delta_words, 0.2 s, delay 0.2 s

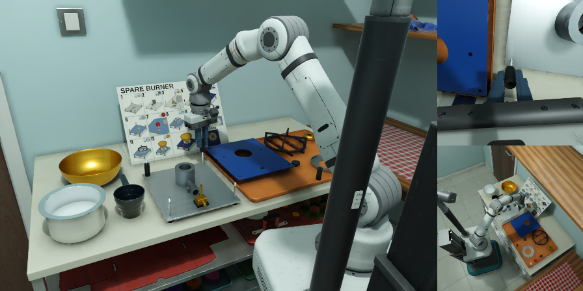R -46 481 1051, 5 100 2, -78 6 -63, 16. Base. Camera 585, 1 42 91, 100 -3 0

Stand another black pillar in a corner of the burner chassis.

R down 16 near 1 tipleft 1 close 5 B500500500
